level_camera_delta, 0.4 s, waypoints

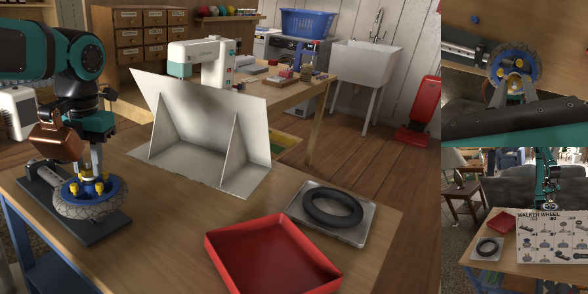R -245 344 549, 0 100 -1, 99 0 -16, 30. Camera 488, 3 45 89, 100 -7 0

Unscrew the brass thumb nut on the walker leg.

R500500501500434501470
